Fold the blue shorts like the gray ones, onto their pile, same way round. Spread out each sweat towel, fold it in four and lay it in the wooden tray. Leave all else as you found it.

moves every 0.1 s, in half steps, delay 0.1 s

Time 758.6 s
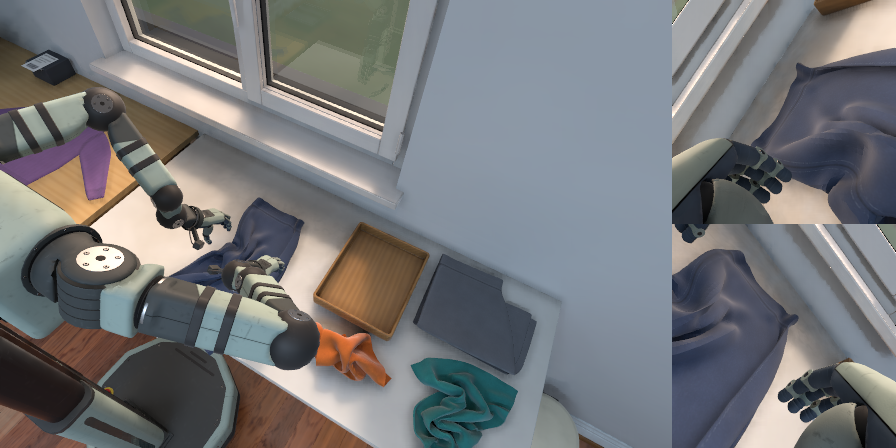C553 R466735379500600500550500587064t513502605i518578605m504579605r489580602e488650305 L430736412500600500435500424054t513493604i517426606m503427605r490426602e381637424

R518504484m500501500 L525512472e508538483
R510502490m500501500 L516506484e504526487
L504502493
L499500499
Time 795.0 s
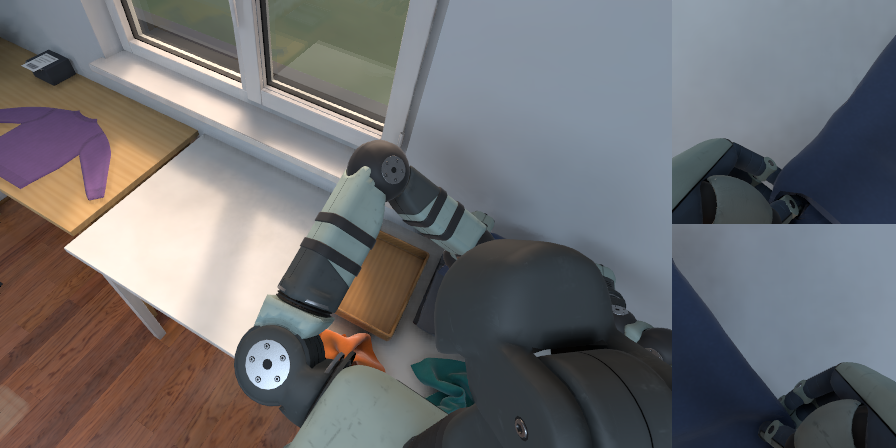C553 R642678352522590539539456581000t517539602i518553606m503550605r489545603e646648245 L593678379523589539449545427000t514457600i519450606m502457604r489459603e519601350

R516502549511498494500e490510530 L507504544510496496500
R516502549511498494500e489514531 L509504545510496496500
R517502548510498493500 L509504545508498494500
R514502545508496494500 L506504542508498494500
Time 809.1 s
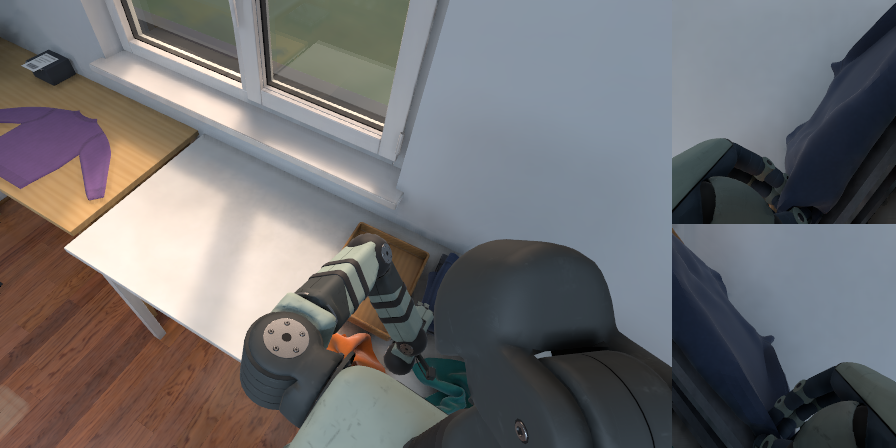C553 R623744326525587544537450578010t514529604i517551605m503551605r489551602e632679236 L573743354525587544452550428006t514468604i517450605m503448605r489450602e523659350

R496492496t499493501i500505500m500505500r500505500 L494498494t496519501i500495500m500497500r500495500
R496492496t501499500i500502500m500502500r500502500 L493496493t496515501i500498501m500499500r500498500
R494490494t501498500i500504501m500504500r500504500 L492494492t496517500i500495500m500496500r500495500
R493486493t501501500i500501500m500501500r500501500 L492490492t497511500i500497500m500498500r500498500
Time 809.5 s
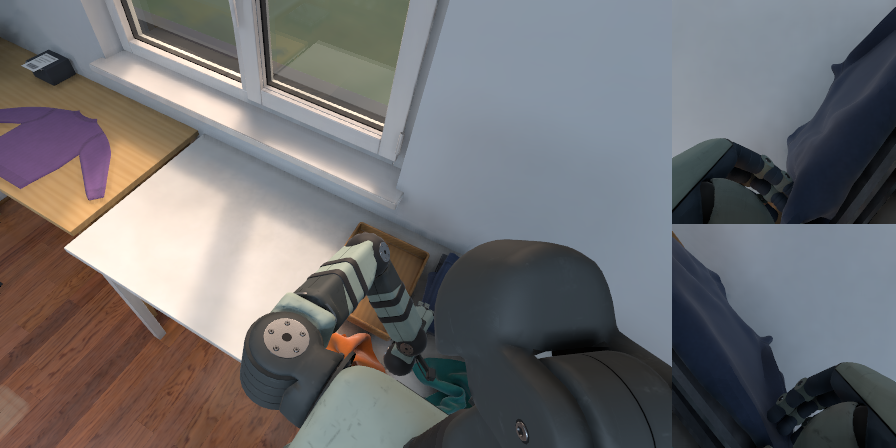C553 R623743325524587544537450578019t512523605i517555605m503555605r489555602e633679235 L573742353525587543452550428024t512482605i517446605m503446606r489446603e522660351

R490480490t501497500i500504500m500504500r500504500 L493482487t500502500i500494500m500495500r500495500
R490474487t501499500i500501500m500501500r500501500 L490474484t502494500i500496500
R490472484t500496500i500504500m500504500r500504500 L490472484t503495500i500494500m500494500r500494500
R490472484t500494500i500506500m500506500r500506500 L490472484t502500500i500492500m500492500r500492500
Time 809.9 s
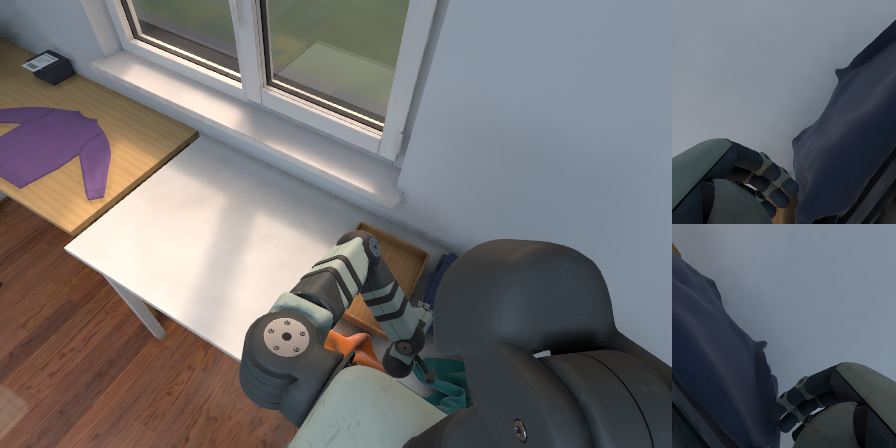C553 R621738323525587544537450578024t513521605i518557605m503557605r489558602e634677234 L571738351525587543452550428032t511486605i517441605m503441606r489441603e518660353

R490470487t500490500i500509500m500509500r500509500 L492472486t501506500i500490500m500490500r500490500
R492470489t500489500i500511500m500511500r500511500 L492472489t500509500i500490500m500490500r500490500
R493472490t500490500i500509500m500509500r500509500e504494487 L492474489
R493478493i500506500m500506500e503496489 L493478490
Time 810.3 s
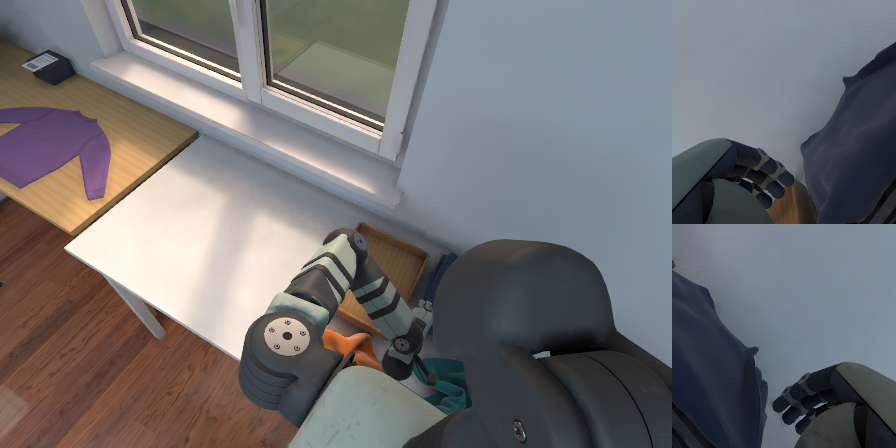C553 R620732320525587544537450579044t513511605i518568605m503568606r489568602e635675231 L570732348525587543452550428048t512491605i517430605m503430606r489430603e512662355

R494482494 L496480493
R496486496 L497486494
R497492497
hold
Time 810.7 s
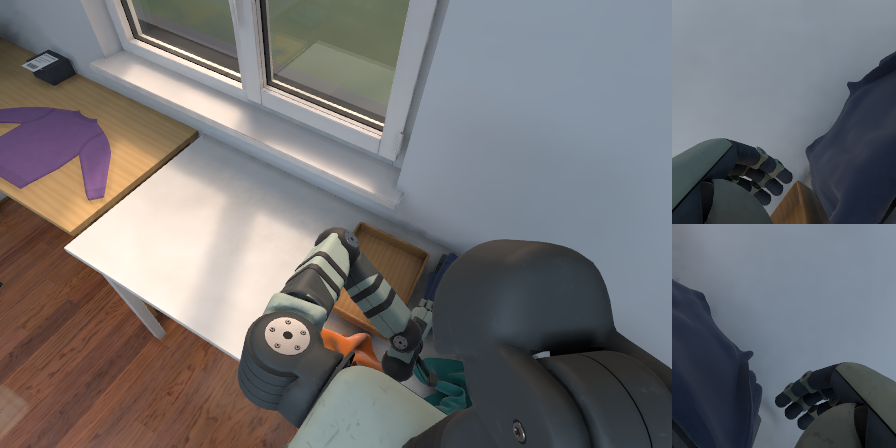C553 R619729319524587543537450578053t513507605i518572605m503572605r489572602e636674230 L569729347525587544452550428053t512494605i517428605m503428606r489428603e508663356

L497498500
hold
R497498500 L499498501t500499500i500501500m500501500
R500494506499494499500 L504496507t500497500i500502500
R506492514497488494500 L508494514t501491499i500505500m500503499r500502500
R513488524494484492500 L516490524t500498500i500502500m500502500
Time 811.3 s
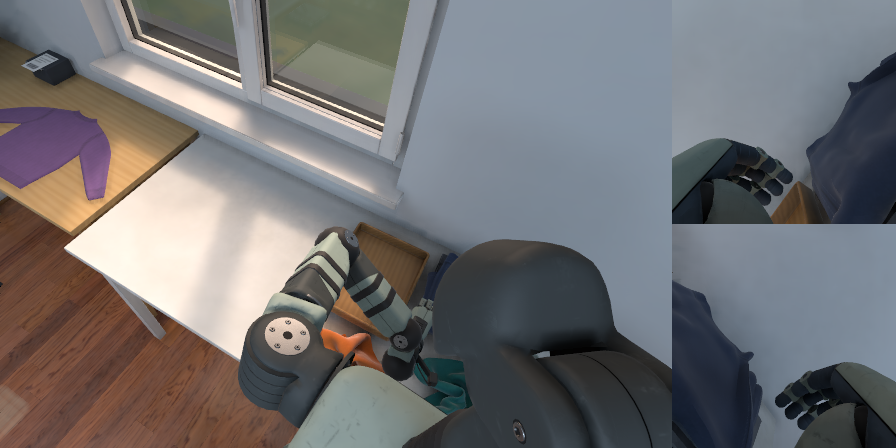C553 R619728320524587544535450579053t513507605i518572605m503572605r489572602e637673229 L570729348525587544452550428052t512493605i517429605m503429606r489428603e509662356

R517486531493480490500 L523488534t500495500i500504500m500503500r500504500
R520482537492476489500 L528486540t501484498i500510499m500507499r500504500
R520482540492472489500 L531486542t500497500i500503500m500503500r500502500
R521482541490470487500 L530486544t500498500i500502500r500504500
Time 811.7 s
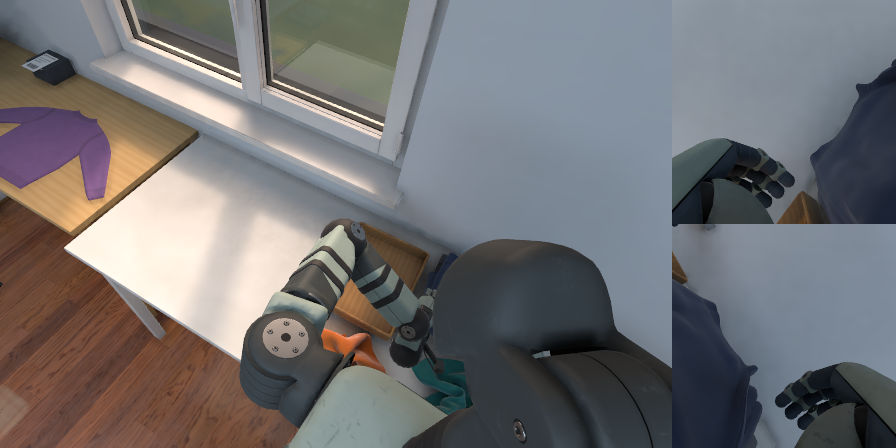C553 R623726327525587543519452586053t513507605i518572605m503572605r489572602e641666231 L575727355525587544452550428039t513485605i517435605m503433605r489432603e512656357

R521484541490472487500e514468514 L530486544t500496499i500504500m500503500r500506500
R521484541490472487500e510474518 L530486544t500501500i500501500m500501500r500502500
R520488540490472487500 L530486544t500499500i500503500m500504500r500503499
R520490540490472487500 L531488542t500501500m501500500r500504499
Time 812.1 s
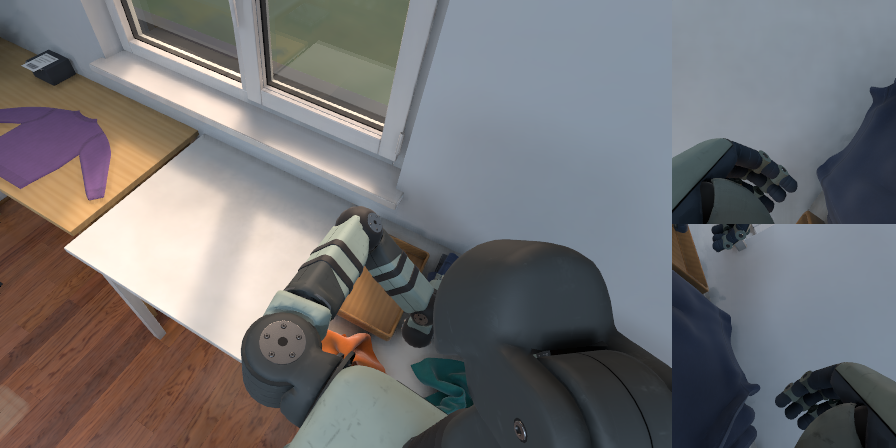C553 R628723336524588542496458591053t513507605i518572605m503572605r489572602e644659234 L582724364525587543452550428029t513480604i517439605m503436605r489436603e518646357

R520492540490470487500 L533492544t500491498i500506499m500502499r500507500
R520494540492470489500 L530494544500506500500t500501500i500501500m500501500r500501500
R520496540492470489500i500501500r500501500 L530492544499512499500t500498500i500503500m500504500r500502500
R518496538493470490500 L530492544499514499500t500500502i500503501r500504500
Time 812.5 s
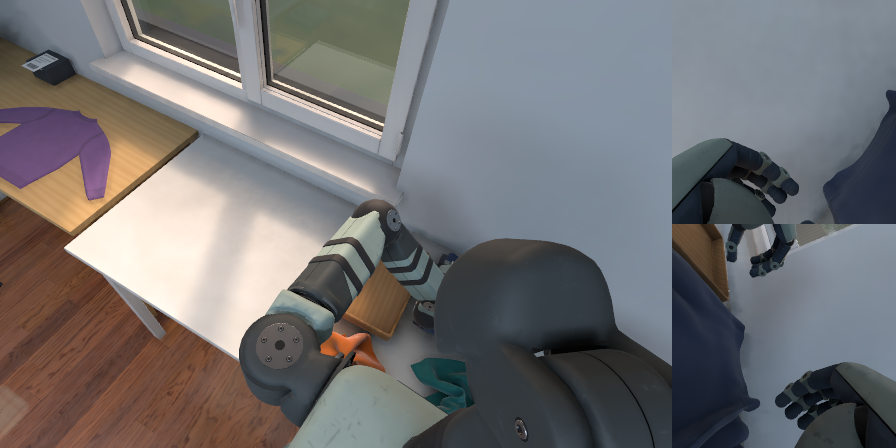C553 R633721345523588541472465590053t513507605i518572605m503572605r489572602e645654241 L589723374525587543450550429024t513477603i517443605m503438605r489441602e525638355

R518494538493470490500 L530494544499514499500t500498501m500505500
R518496538492470489500 L530494544500516497500t500497500i500505500m500504500r500505500
R517496540493470490500t500499500m500501500 L530494544500516497500t500495500i500506500m500505501r500505500
R517498540493470490500 L530494544499516499500i500506500m500504501r500505500
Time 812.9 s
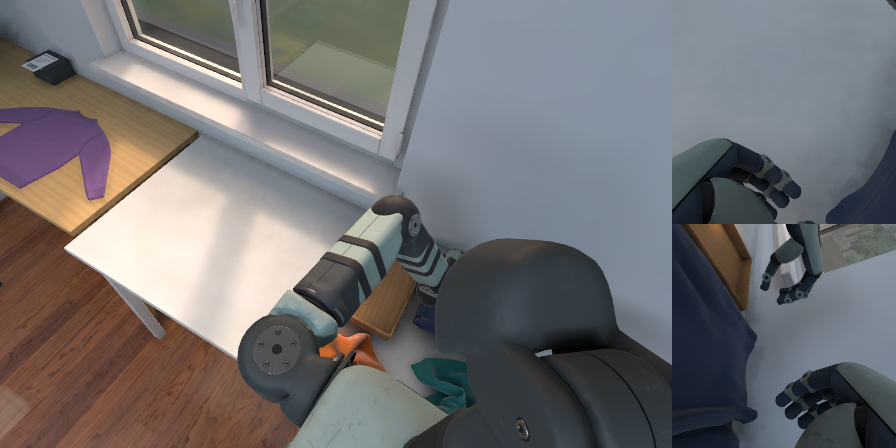C553 R638721353521589541450473583053t513507605i518572605m503572605r489573602e644650251 L596722383531587539443550435020t513477605i517446606m503443605r489445602e531631351

R517498537493470490500 L528494542499516499500t500496500i500505500m500505500r500505500
R516496535493472490500 L527496538499514499500t500495500i500504500m500506500r500505500
R511496528493476493500r500501500 L523498531499512499500t500495500i500504500m500506500r500505500
R509496523494482494500 L517498525499510499500i500506500m500506500r500505500
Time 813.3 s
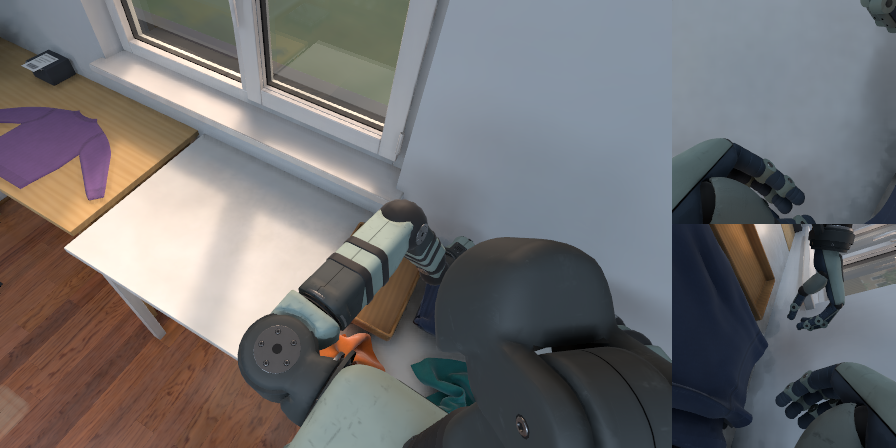C553 R642721362518590541431482570054t513506605i518572605m503573605r489573602e639648265 L604721393536587535436550441009t513472605i517452606m503449606r489451602e534632349

R506496514497488494500 L510496518500508497500t499495500m500506500r500505500
R501496507499494496500 L504496507t499495500m500506499r500504500
Lt500495500
L499498499500500500500t501489496i500507497m500504498
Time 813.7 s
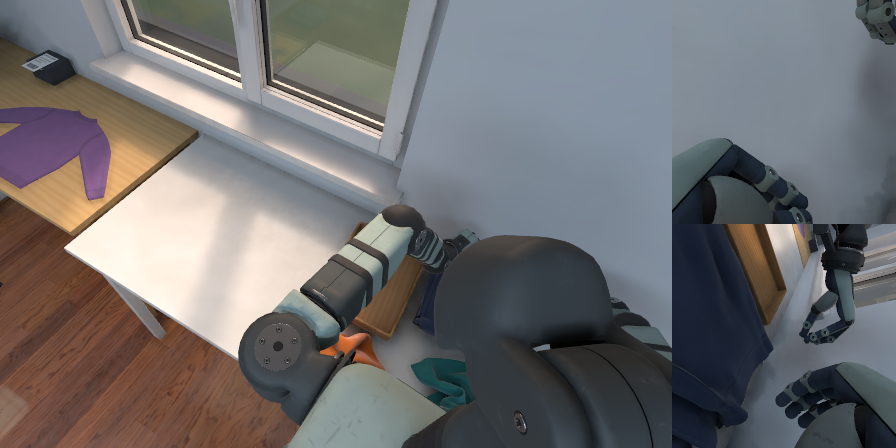C553 R644721366517590540424486563054t513506605i518572605m503573605r489573602e635648272 L607721397539586532434550445000t512467605i517457606m503456606r489457602e534635349

Lt503477490i499514494m500507497
Lt505468481i498520490m501510495
R497498497 Lt508462472i497526485m501512493
Lt507469479i498522488m502509495
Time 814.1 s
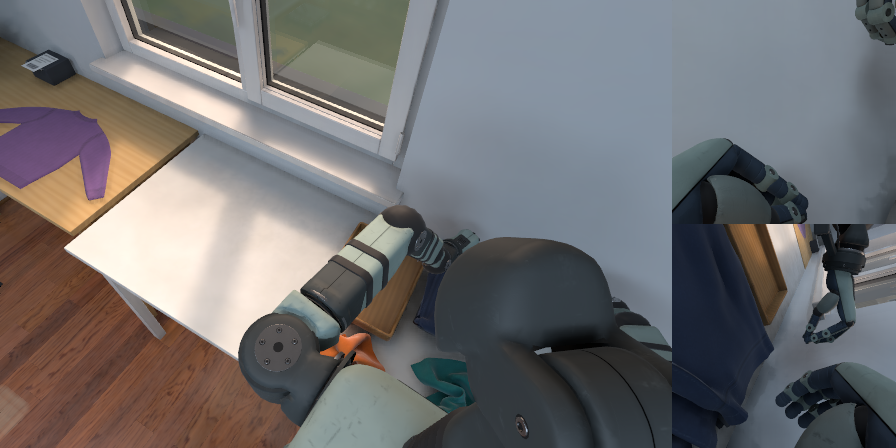C553 R644721366517590540424486563054t513506605i518572605m503573605r489573602e635648273 L607721397538587532434550445000t511461603i517458606m502460604r489458602e534635349

R497498497 L497500497t506474482i498519489m502508495
R497508497e494522506 L497510497t506473481i497519488m501509494e500518500
R497526497e493538507 L497526497t507471479i497521488m502510494e500534500
R497542497e492548508 L497540500t507469475i497522486m500512493e500550500
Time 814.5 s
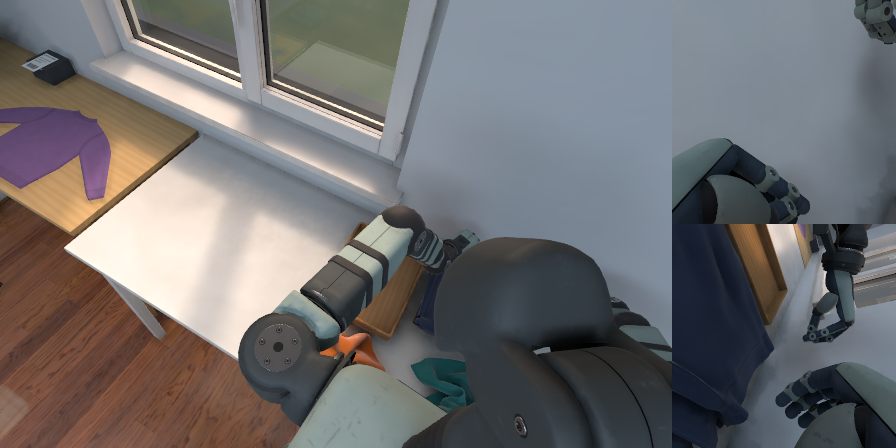C553 R644722366517590540424487563054t513506605i518572605m503573605r489573602e635649272 L607722397539587532434550445000t512457602i518461604m504459604r489458602e534636349

R497546500e489548511 L499546501e501554499
R496542499e493546510 L497542500t507471478i497521487m501511494e501550499
R496534499e496540507 L497534497t507471477i497521486m501511493e500542500
R497520497e500532503 L497522497e499530501
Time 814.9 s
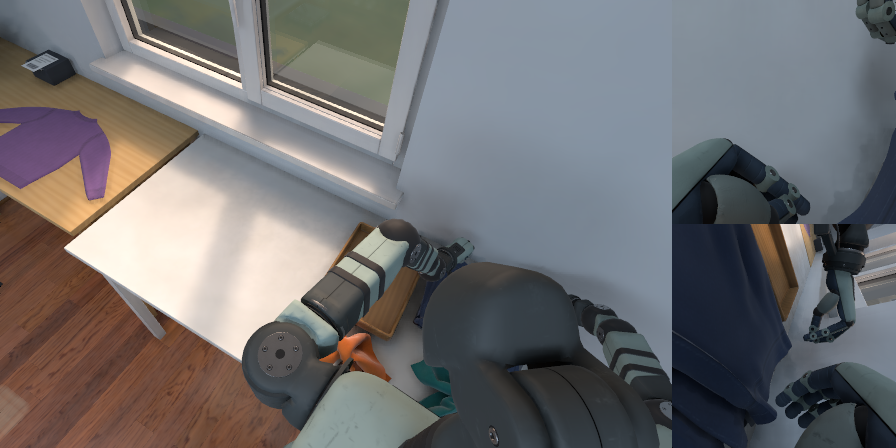C553 R644732366517590540424487563054t513506605i518572605m503573605r489573602e634658273 L607732397538587532434550444000t512455600i518461604m504459604r489458602e534646348

Re500518503
Li497520488
Lt507473479i498518489
hold
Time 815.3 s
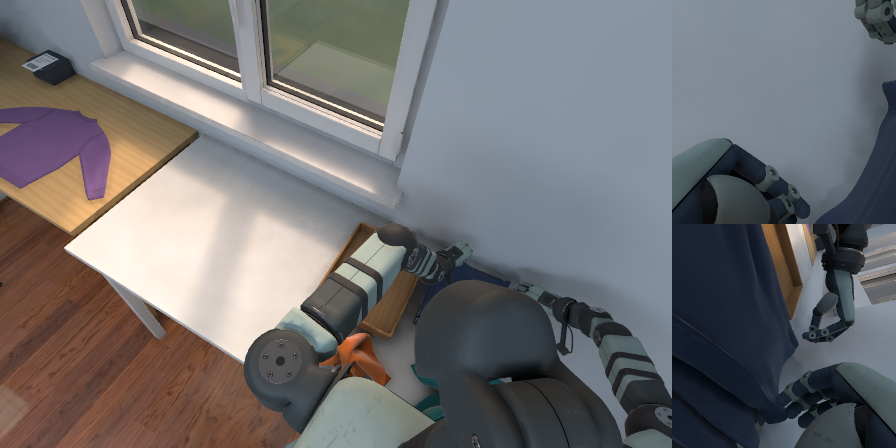C553 R644734366517590540424487564054t513506605i518572605m503573605r489573602e635662272 L607735397539586532434550445000t511453599i517464603m503460604r489458602e534649349

Li497519488
R497500497i500501500m500501500
R499502496 L499500499
R501506496t500499500r500501500 L499504499
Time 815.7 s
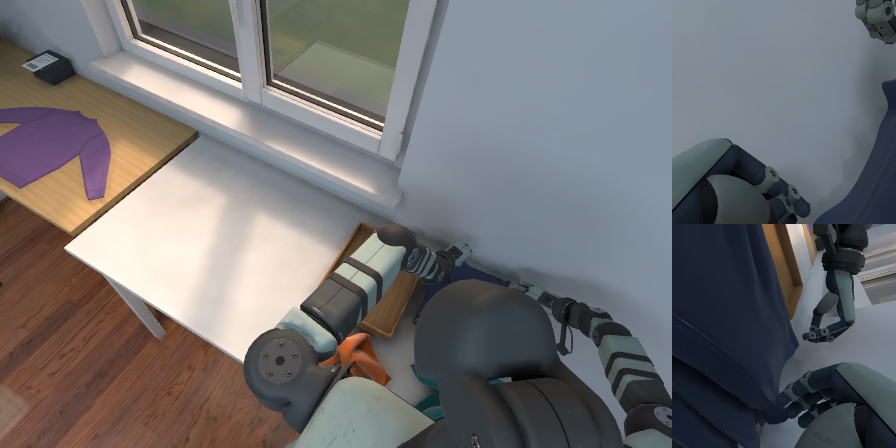C553 R644735366517590540424487563055t513506605i518573605m503573605r489573602e635662272 L607735397538587532434550444000t511453599i518463603m503460604r489458602e534649349

R501508496i500501500m500501500 L499506499
R501512496t500498500i500502500m500502500r500502500 L497508500
R504512496 L497510500
R501514496500498500500t500498500 L499512499
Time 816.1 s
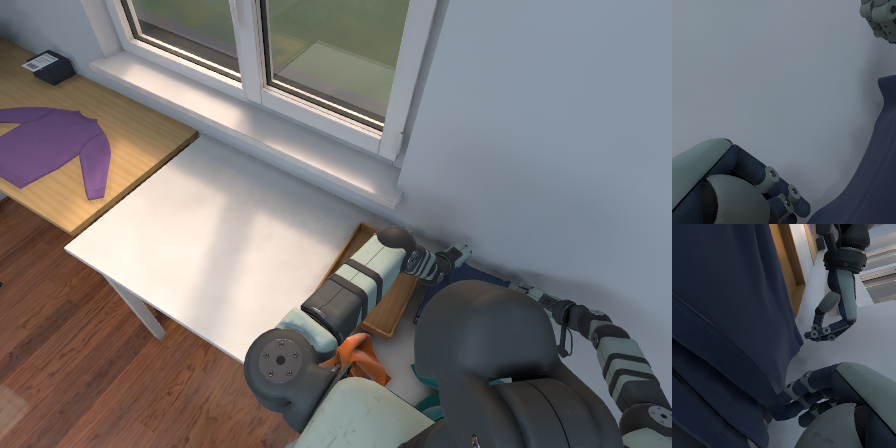C553 R645737365517590540424486563057t512505605i518574605m503574605r489575602e634664273 L607737397538587532434550444000t511452599i518463603m503460604r489458602e534651349

R500516497i500501500 L499512499
R499516499 L497510500
R497514500 L497512500
R496514499 L499512499
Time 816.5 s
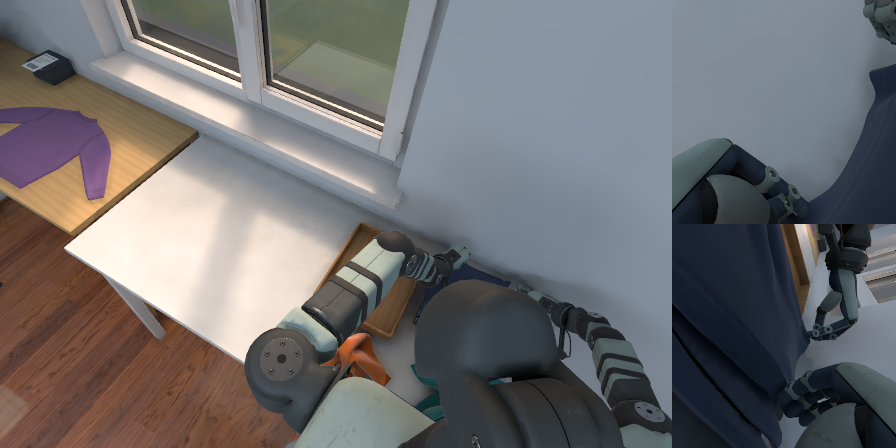C553 R646741365517590540423486563059t512503605i518575605m503575605r489575602e632666275 L607740397538587532434550444000t511452599i518463603m503460604r489458602e534654348

R494512500 L499510499i497519488
R497510500 L497508497
R494508500 L499506499
R493504499 L497504500i497521486r500504500
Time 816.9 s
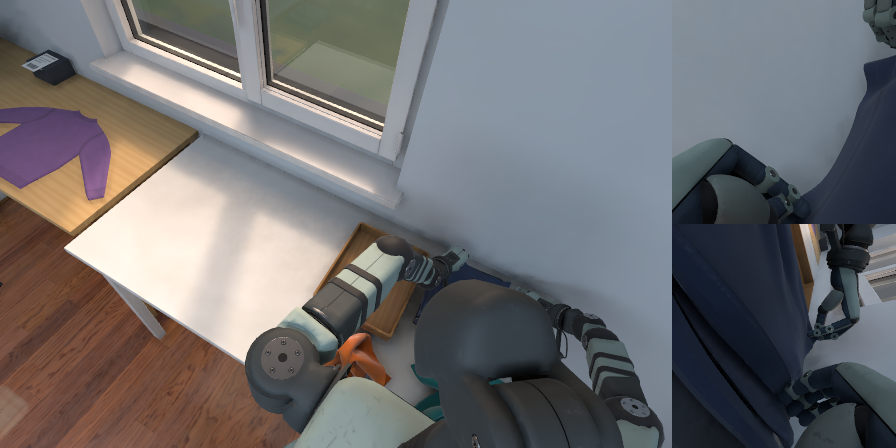C553 R645744366517590540423486563060t512503605i518575605m503575605r489575602e629669277 L607742397538587532434550444000t511452599i518463603m503460604r489458602e534657348

hold
R496500496
hold
hold
R497502497t502500500 L499502499
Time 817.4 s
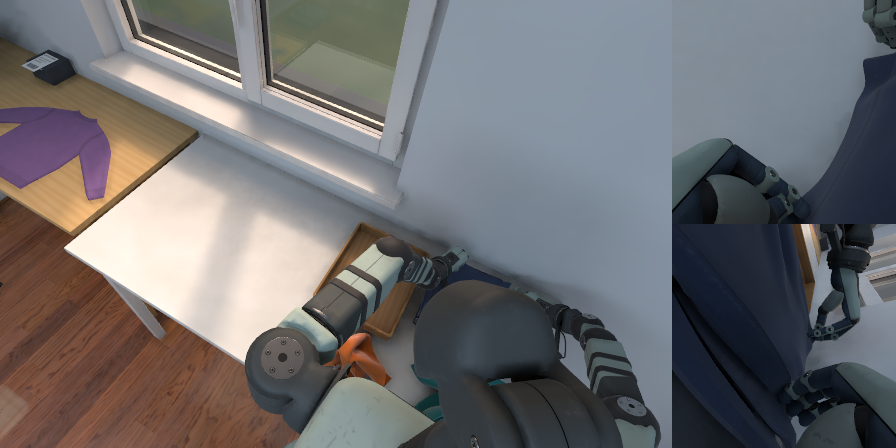C553 R645744366517590540423487563060t512503605i518575605m503575605r489575602e628670277 L607743397539587532434550444000t511452599i517464603m503460604r489461602e534658348

R497504497 L499504499
L497506497
R496506496 L499506499
L499504499
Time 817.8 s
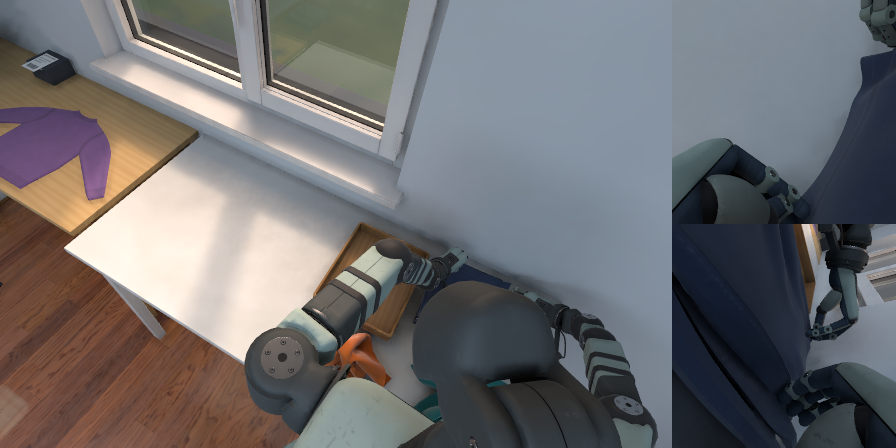C553 R645745366517590540423487563060t512503605i518575605m503575605r489575602e628670278 L607744397539586532434550444000t511452599i517464603m503460604r489461602e534659347

Rt503501500
hold
Rt504501500
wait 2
Rt502504500i500497500m500497500r500497500 L499502499
R497502494t502507501m500498500r500495500 L499504499
Rt502522499i500489500m500494499r500495500 L499504499
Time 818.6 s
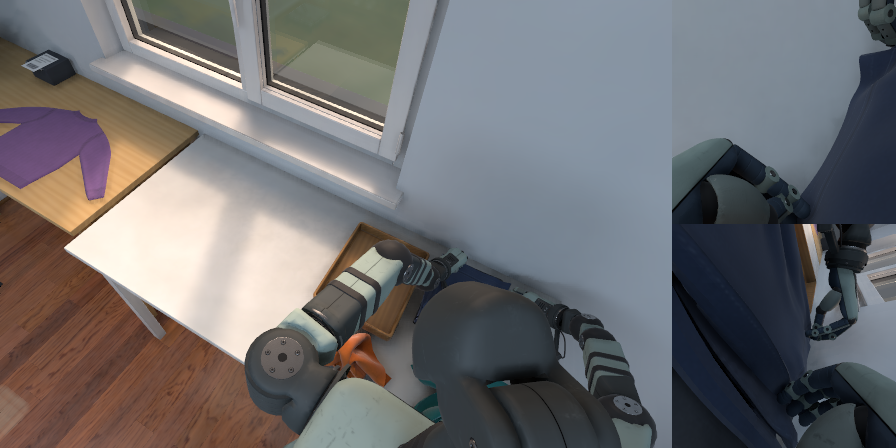C553 R645745366517590540423487563060t511503604i518575605m503575605r489575602e628671278 L607745397539586532434550444000t511452599i517464603m503460604r489461602e534660347

R497500497t504539492i500480498m500489498r500495500
Rt506547484i499474495m500485497r500496500 Li497520487
Rt501489501i500503500m500500501r500499500
Rt499471505i500512501
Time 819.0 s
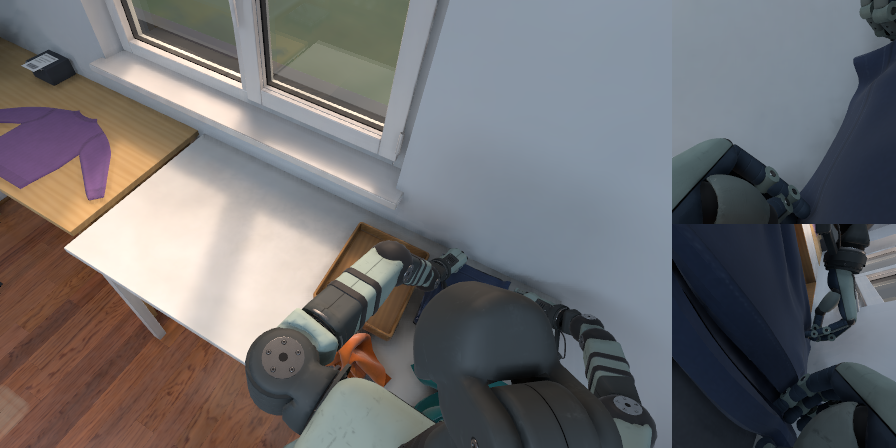C553 R645745366517590540423487563013t513536599i517559604m503564604r489569602e628671278 L607745397539586532434550444000t511452599i517464603m503460604r489462602e534660347

Rt499461507i501517502
Rt499488501i501506500m500498500r500495500
R499500496t501495500i501502500m500498500r500497500
Rt502504500r500499500
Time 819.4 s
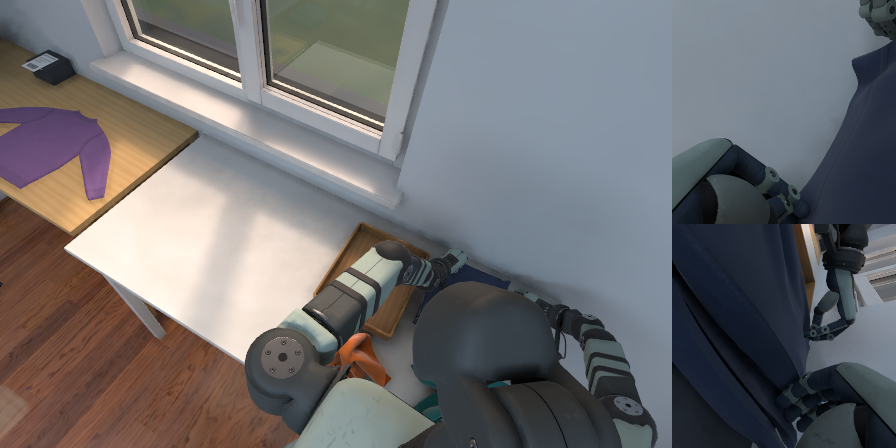C553 R645745366517590540423486563048t511509604i518570606m503568605r489568602e628671278 L607745397539586532434550444000t511452599i517464603m503460604r489462602e534660347

Rt502506500i500497500m500497500r500498500
Ri500495500r500497500
Rm500497500
Ri500495500
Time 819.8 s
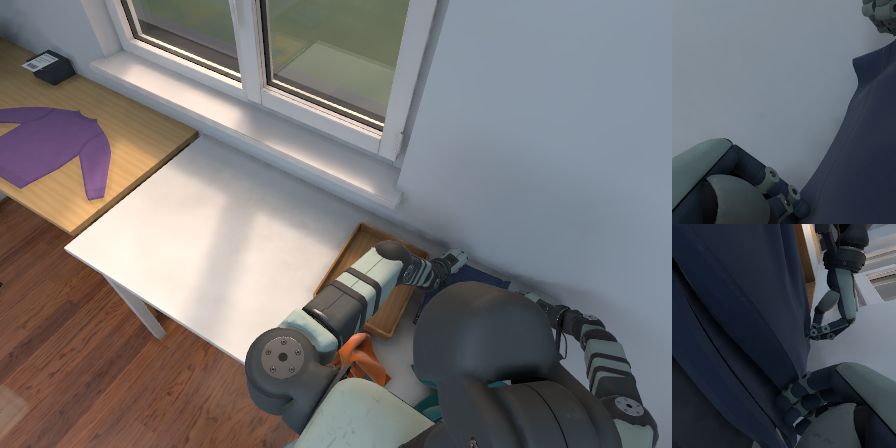C553 R646745365517590540423487563041t511513604i518568605m503564605r489565602e628671278 L607745397539586532434550444000t511452599i517464603m503460604r489462602e534660347

Rt501504500i500498500m500499500r500497500
R496500496t502514498i499493499m500496499r500496500
Rt503524494i499487497m500492498r500496500
Rt503523494i500486497m500492498r500496500
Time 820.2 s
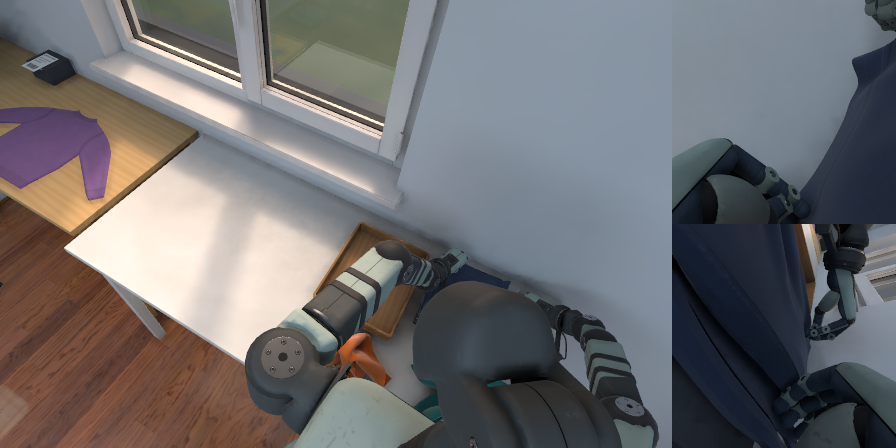C553 R645745365517590540423487563029t512521604i517563605m503561605r489560602e628671277 L607745397539586532434550444000t511452599i517464603m503460604r489462602e534660347

Rt500491502i501502501m500503501r500503500
Rt499486504i501504502m500503501r500501500
hold
R497498497
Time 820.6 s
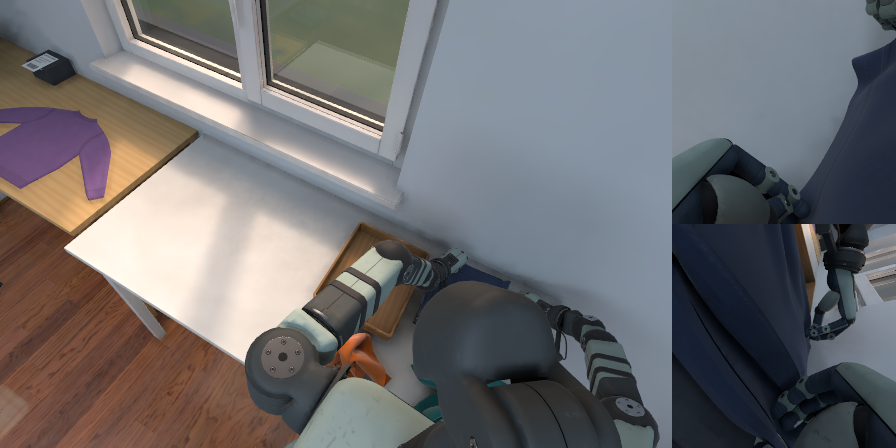C553 R646745365517590540423486563024t513523604i518558605m503560605r489561602e628671277 L607745397539586532434550444000t511452599i517464603m503460604r489462602e534660347

Rt500500501i500500501m500499500r500498500
Rt500500501r500496500
Rt501509498i500496499m500498500r500494500
Rt502520494i500489497m500494499r500494500
Rt503526490i499485495m500492498
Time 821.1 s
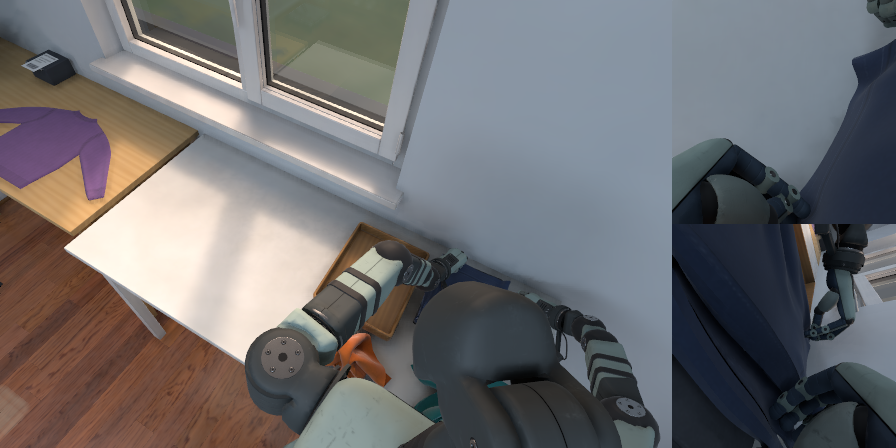C553 R646745365517590540423486563024t512522605i518557606m503559605r489557602e628670277 L607745397539586532434550444000t511452599i517464603m503460604r489462602e534660347

R499498496t504532483i499479492m501489496
Rt504527483i499479491m501489496r500497500
Rt505525483i500479490
R501498496t505525483i499478490m500490496r500497500
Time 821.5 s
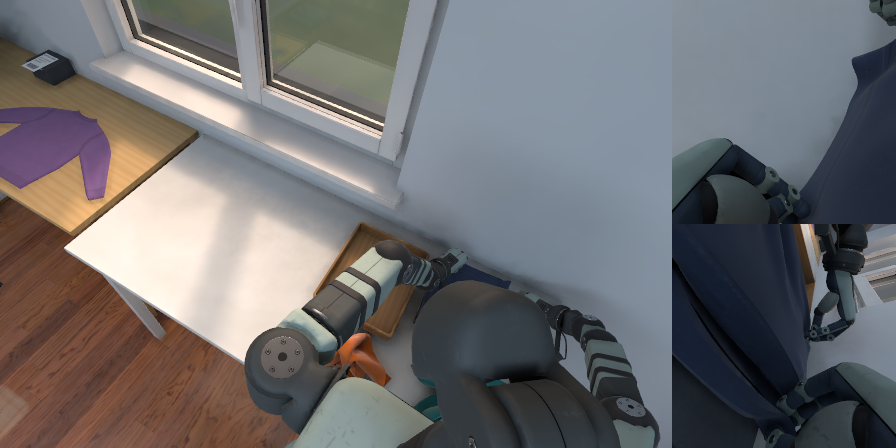C553 R645745365517590540423486563000t513539600i517552604m504553604r489552602e628670277 L607745397539586532434550444000t511452599i517464603m503460604r489462602e534660347

R501498496t504526483i498477490m500489496r500497500
Rt505526482m500488495
Ri497476489r500498500
Rt504527481i497475488m500488495r500498500
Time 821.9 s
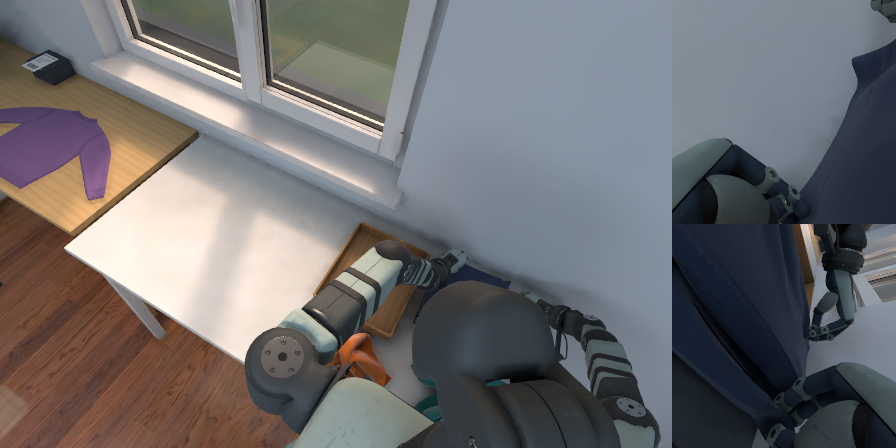C553 R646744365517590540423486563000t515540600i520552605m503552604r489549602e628670277 L607745397539586532434550444000t511452599i517464603m503460604r489462602e534660347

hold
Rm501488495r500498500
Ri498474488
Rt505527481
hold
R501498496t505528480i498473487r500499500
R503498492m501487494 L497502500
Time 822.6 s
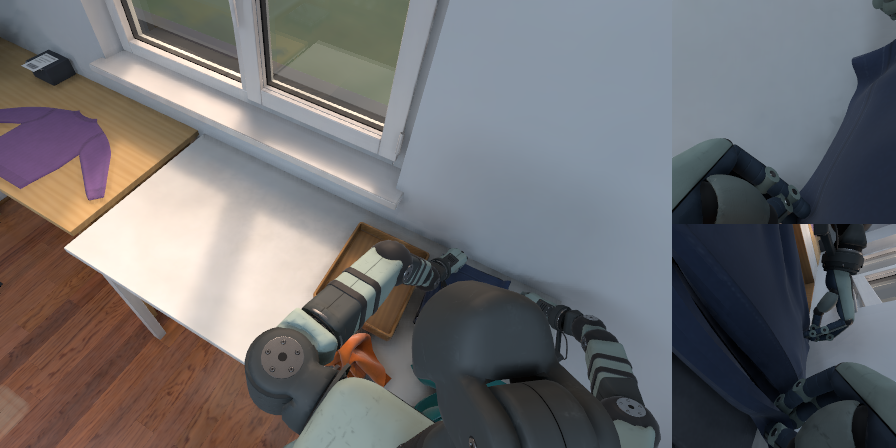C553 R646744365517590540423486563000t514541600i519552605m503551604r489546602e628670277 L607745397539586532434550444000t511452599i517464603m503460604r489462602e534660347

R504498490
R507496487 L496502501
R508496486 L494502503
R508496486 L493502501
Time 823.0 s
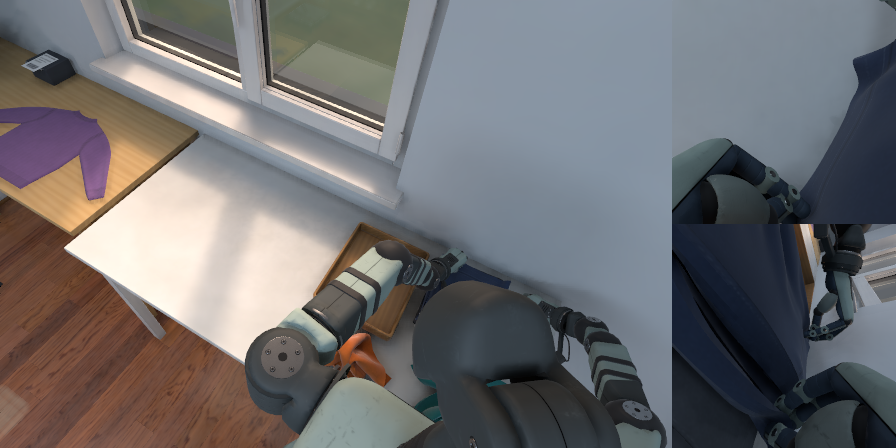C553 R647744364517590540423486563000t514540600i518552605m503550605r489545602e630670276 L607745398539586532434550444000t511452599i517464603m503460604r489462602e534660347

R508494486 L493502501
R508494483 L492502503
R507496484 L492502503
R508496483 L492502503
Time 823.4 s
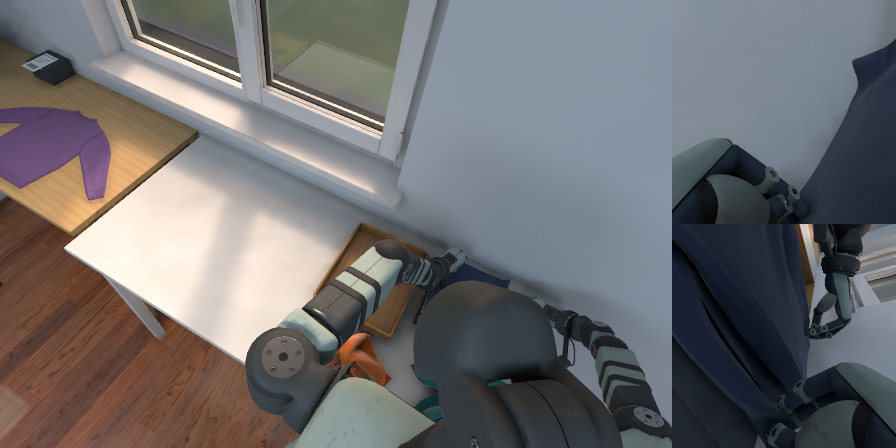C553 R649744361517590540423486563000t514540600i518552605m503550605r489545602e632668273 L606745398539586532434550444000t511452599i518464603m503460604r489462602e534660347

R507496484 L493502504
R507496484 L493502504
R506498486 L492502503
R506498486 L492502503
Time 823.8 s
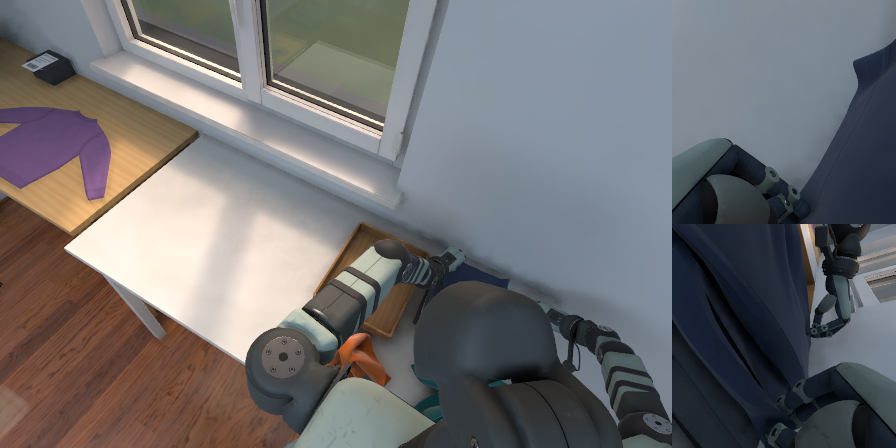C553 R650744358517590540423486563000t514540600i518552605m503550605r489545602e634668271 L606745399539586532434550444000t511451599i518464603m503460604r489462602e533660348

R504498487 L492500503
R503496489
R500496492 L493502501
hold
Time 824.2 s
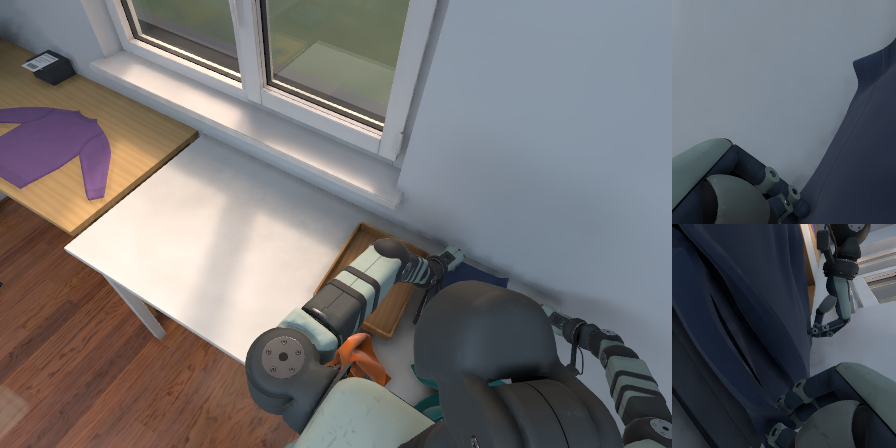C553 R651743356517590540423486563000t514540600i518552605m503550605r489545602e636667268 L605745399539586532434550444000t511451599i518464603m503460604r489462602e533660348

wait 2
R500498497t504524484i498476489m501489495
Rt503522486i499477490m501490495
R501498496t502515492i498482493m500493497r500501500
R503498494t499500500i499491497m500497499r500504500
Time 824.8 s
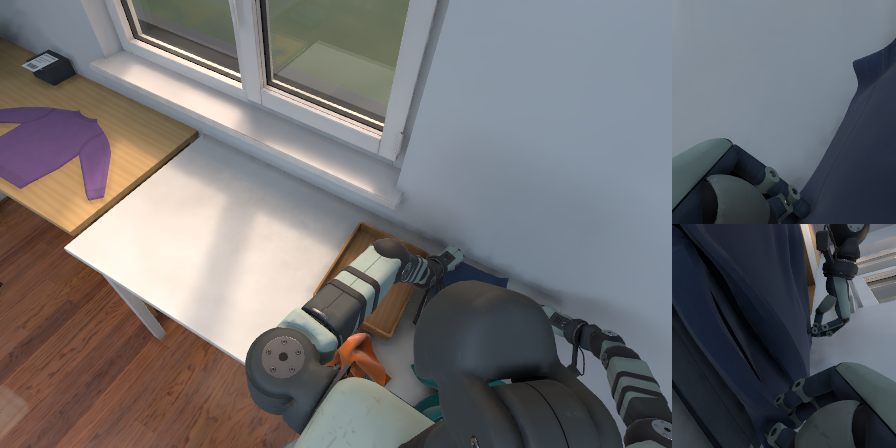C553 R652743356517590540423486563000t514540600i519552605m504550605r489545602e636667268 L605745399539586532434550444000t511451599i518464603m503460604r489462602e533660348

R504498493t500485504i501501500m500504500r500509500
R503498494t500487504i501499500m501501500r500505500
R501498493t500484503i500503500m500505501r500506500 L494500500
R500494494t500494501i500501500m500501501r500502500 Lt507477483i497519488m502510494
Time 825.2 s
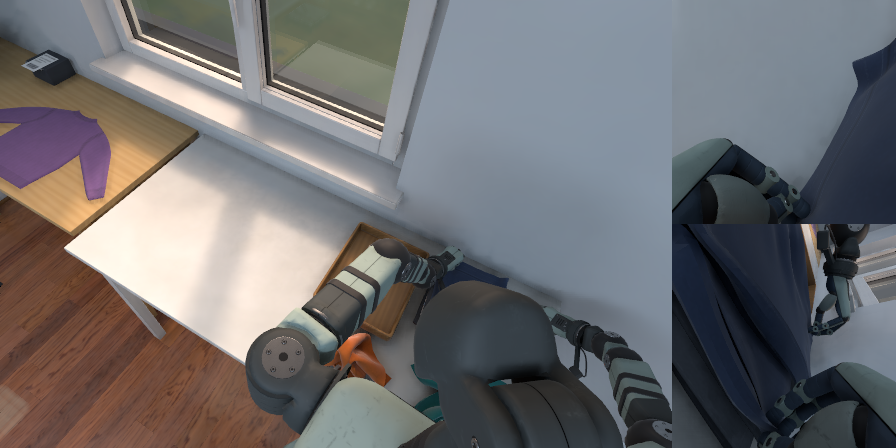C553 R653743355517590540424486563009t513530603i518552605m503552605r489552602e636667268 L605745399539586532434550445000t511451599i518464603m503460604r489462602e533660348

R499490496t500495500i500504500m500504500r500505500 L494496500t506479485i497518489m502509495
R496482496t499500500i500501500m500501500r500501500 L494488500t507477483i497519488m502510495
R493456490t500497500i500504500m500504500r500504500 L492456494t506486490i498513492m502506496r500498500
R493430484500502500500t500499500i500501500m500501500r500501500 L490426487500498500500t503502501i500501499m501500499r500496500
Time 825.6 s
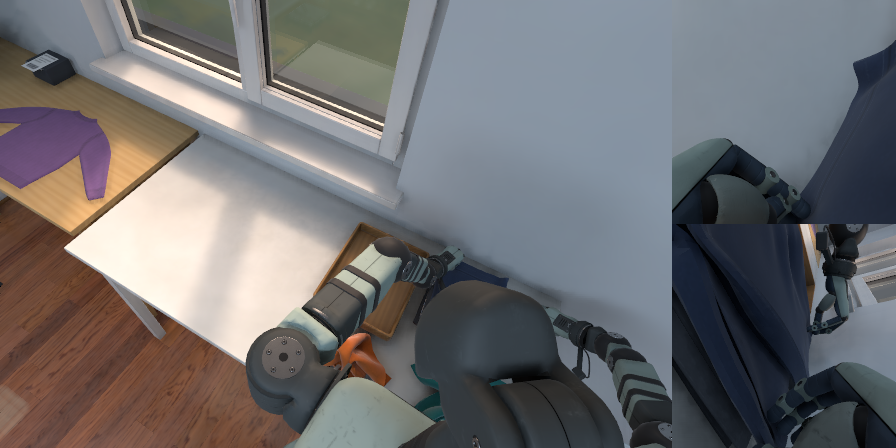C553 R654742354517590540423486563019t513523604i518555605m504555605r489556602e638665266 L605744399538587532434550444000t511450598i517464603m502461603r489462602e533659348

R489438483500512506500t500496500i500504500m500505500r500505500 L489430480497492503500t502517506i501489502m500493501r500492500
R489464483499522510500t500499500i500501500m500501500r500501500e516490462 L487458476494486503500t501516507i501491503m500495502r500494500
R489480486499528510500t500496500i500504500m500504500r500504500 L487474473493482504500t501518506i500490502m500492502r500493500
R489484489497530511500t500499500i500501500m500501500r500501500 L486480472493480504500t501516506i500493502m500494502r500497500
